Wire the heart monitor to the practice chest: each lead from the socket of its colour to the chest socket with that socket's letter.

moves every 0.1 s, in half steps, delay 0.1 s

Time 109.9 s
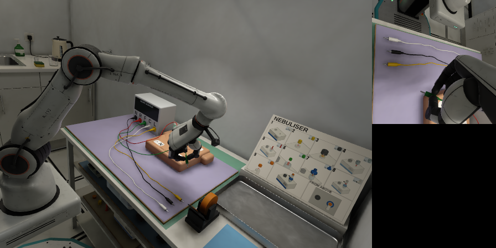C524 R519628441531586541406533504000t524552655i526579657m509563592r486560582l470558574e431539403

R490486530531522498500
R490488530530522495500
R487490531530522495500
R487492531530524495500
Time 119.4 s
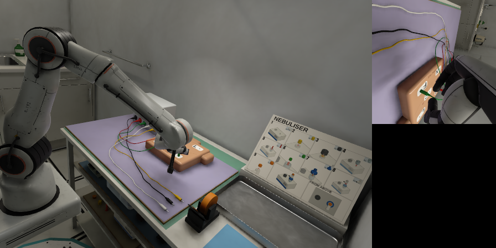C524 R511628454554558561418522553007t524546654i525587656m509562605r486557594l469555584e413530397

R505512476470476505500
R505512476471476503500
R505512476471476503500
R505512476471478503500
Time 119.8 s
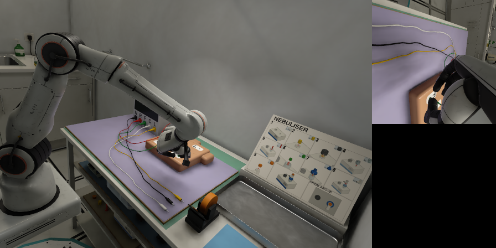C524 R511632448542572555410529531007t524546654i525587656m509562605r486557594l469555584e420533398

R505512478471478503500
R505512478469476502500
R505514478468476504500
R505514478470476505500
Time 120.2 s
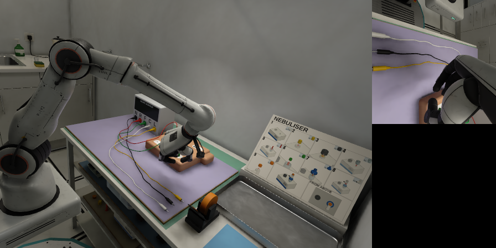C524 R512635442532584545405532508007t524546654i525587656m509562605r486557594l469555584e426536401

R505514478471476503500
R504514476469476502500
R503514477469478502500
R503516477469476502500
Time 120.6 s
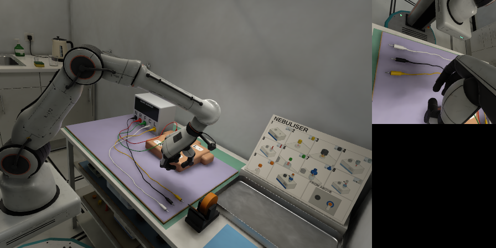C524 R513638436523593530405528485007t524546654i525587656m509562605r486557594l469555584e432539406

R503516477471476503500
R503514477471476503500
R503514477469478502500
R502516479469476502500
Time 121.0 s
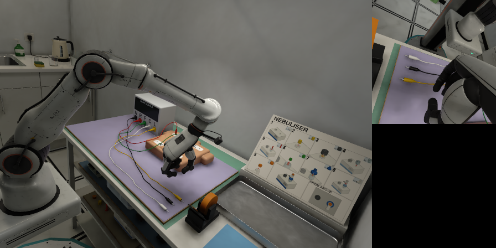C524 R514642429517598513410521463007t524546654i525587656m509562605r486557594l469555584e436543410

R503516477468476504500
R503516477470476505500
R503518477471476503500
R500518478471478503500
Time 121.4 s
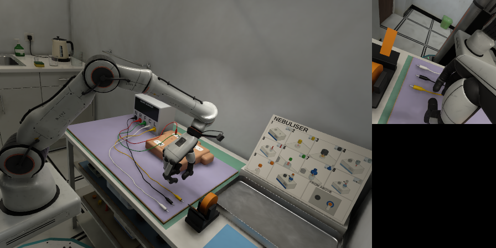C524 R515645423514599493418508444007t524546654i525587656m509562605r486557594l469555584e439547416

R499518482471480501500
R500516485476482501500
R500512489482486501500
R499508493488490502500
